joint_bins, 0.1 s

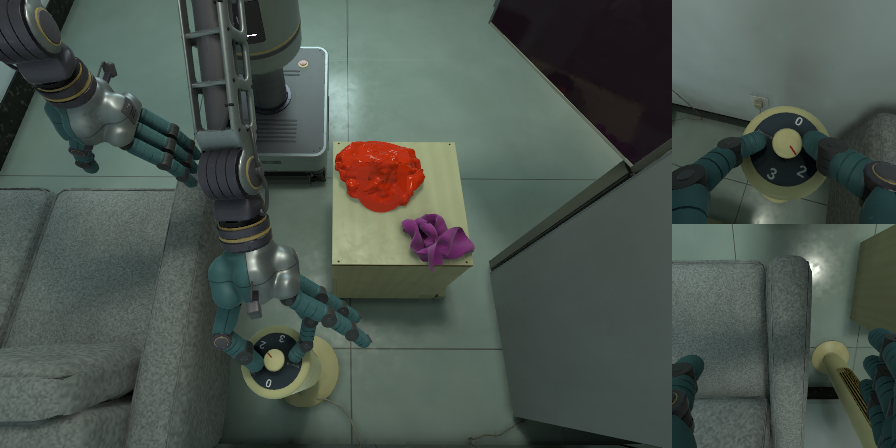R joints -18 46 -19 94 -10 44 -78, 724 -146 842, 0 0 -100, 0 100 0, 202, tips 0 -119 232, 37 116 235, 0 116 235, -37 116 235. L joints -17 75 -37 54 -1 13 116, 1131 191 834, 70 14 -70, 22 -97 4, 46, tips 0 38 231, 37 -164 207, 0 -36 234, -37 -164 207. Torso joints 18. Camera 1173 300 1550, -39 0 -92, 0 100 1

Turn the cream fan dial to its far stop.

128 128 128 128 128 128 128 255 128 128 128 128 128 128 128 128 128 128 128 128 123 138 112 119 133 140 148 58 128 128 128 128 128 128 128 128 128 128 128 128 128
